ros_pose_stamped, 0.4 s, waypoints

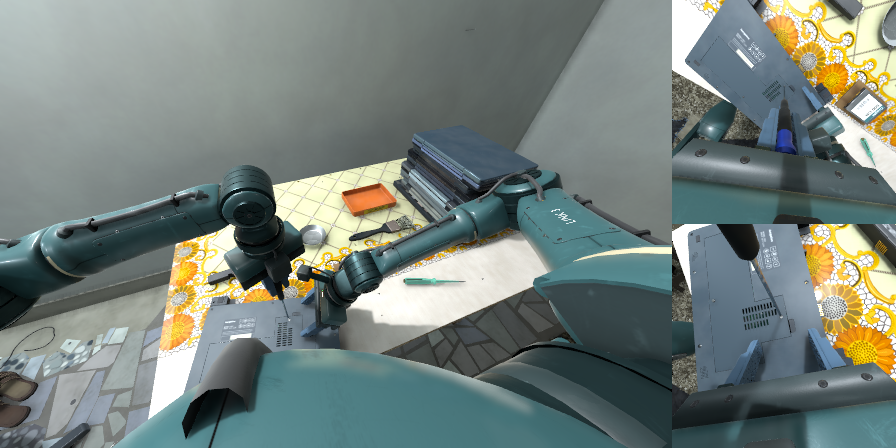R 342 -41 39, 15 56 -82, 97 -25 1, 66. L 351 -2 189, 0 1 -100, 37 -93 -1, 17. Base. Head -20 45. Camera 105 -28 572, 67 -24 -71, -34 -94 0
right_pose: {position: {x: 0.3423, y: -0.0411, z: 0.0390}, orientation: {x: -0.752, y: -0.586, z: -0.242, w: 0.182}}
right_gripper: {position: 0.0656}
left_pose: {position: {x: 0.3514, y: -0.0016, z: 0.1894}, orientation: {x: -0.982, y: -0.190, z: -0.001, w: 0.003}}
left_gripper: {position: 0.0166}
base: {forward: 0.0000, left: 0.0000, turn_left: 0.000}
head: {pan: -0.351, tilt: 0.784}

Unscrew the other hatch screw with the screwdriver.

right_pose: {position: {x: 0.3426, y: -0.0411, z: 0.0364}, orientation: {x: -0.752, y: -0.586, z: -0.242, w: 0.179}}
right_gripper: {position: 0.0657}
left_pose: {position: {x: 0.3529, y: -0.0035, z: 0.1885}, orientation: {x: -0.880, y: -0.475, z: 0.002, w: 0.002}}
left_gripper: {position: 0.0000}
base: {forward: -0.0001, left: 0.0000, turn_left: 0.000}
